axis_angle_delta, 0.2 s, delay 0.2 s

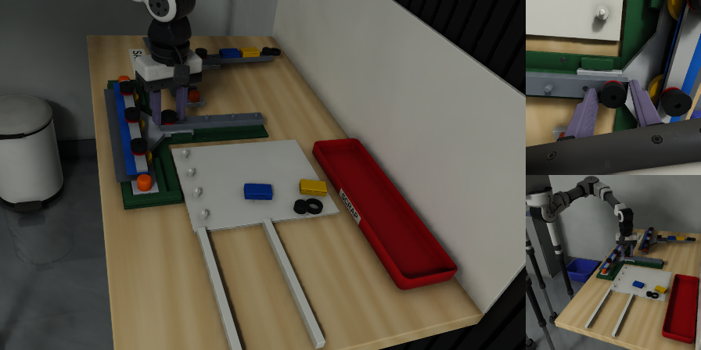R 622 148 41, 0 -1 -100, -95 -31 0, 40. Base. Camera 512 -601 536, 31 71 -64, 95 -29 15

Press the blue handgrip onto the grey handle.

position: 1.7 -2.6 4.0; rotation: -0.01 0.05 1.00 8.8
base: 0.0 0.0 0.0
